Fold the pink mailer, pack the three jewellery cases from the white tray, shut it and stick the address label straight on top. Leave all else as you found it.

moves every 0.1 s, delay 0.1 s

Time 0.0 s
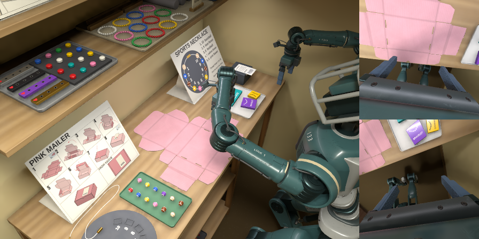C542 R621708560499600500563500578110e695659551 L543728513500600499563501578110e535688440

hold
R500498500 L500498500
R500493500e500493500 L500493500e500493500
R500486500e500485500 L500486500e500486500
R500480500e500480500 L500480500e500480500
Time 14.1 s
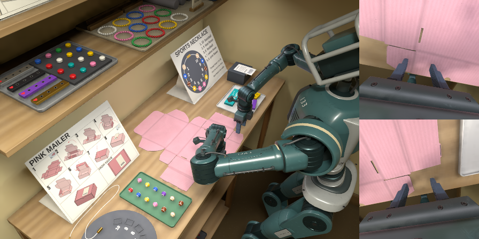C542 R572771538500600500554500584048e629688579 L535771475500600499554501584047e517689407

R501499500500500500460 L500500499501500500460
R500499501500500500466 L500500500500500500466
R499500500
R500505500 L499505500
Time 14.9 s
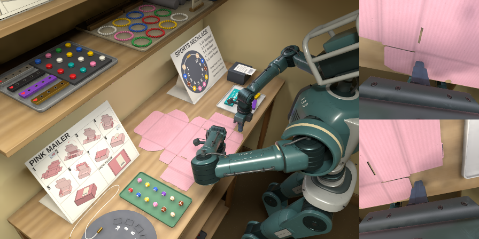C542 R573773538499600500554500584000e629690579 L535773474500600500554500584000e517690407

hold
R499503499
R497502496e494499498 L500507500
R495502493e491499497 L500509500
R493502490
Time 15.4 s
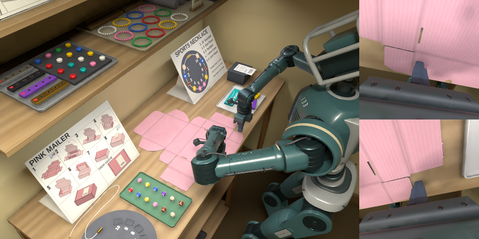C542 R572773537500600501554500584000e628689578 L535773474500600499554501584000e517690407

R493501489
R494494492
R494486492
R493481491497500502500
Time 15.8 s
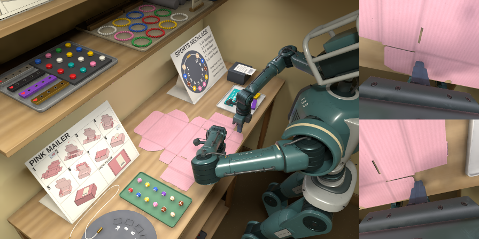C542 R571771535501600502554498584000e626688578 L535773474500600499554501584000e517690407

R492480488495500503500
R490480486493499504500
R487481482492499505500
R483486475492500505500
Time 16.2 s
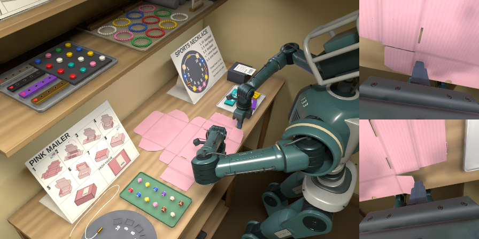C542 R569761531497600495554506584000e627685579 L535773474500600499554501584000e517690407

R478494468493500505500e484502493
R478504468e476506488
R480511471498500501500e473510484
R483520474e475514483
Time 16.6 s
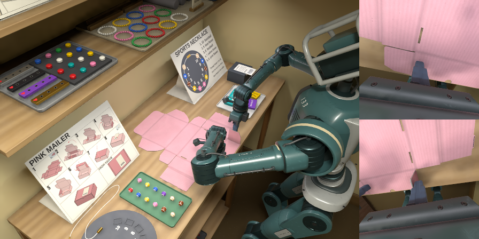C542 R560762518492599489553514583000e617688574 L535773474500600499554501584000e517690407

R486525480
R492523489
R497517497 L500508500
R500509501 L501500500
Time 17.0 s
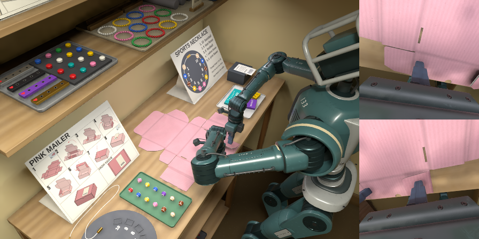C542 R556771512492599488553514583000e612694569 L535773474500600499554501584000e517690407

L498493497
R500504501 L484489478e500487474
R500505501 L469490457e504484452
R500507501 L466501450e508488449
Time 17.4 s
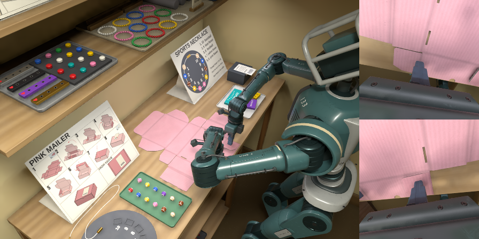C542 R556771512492599488553515583000e612694569 L528769465500600500554500584000e518686396

R500508501 L469510456
L481513475
L493512491
L501507503
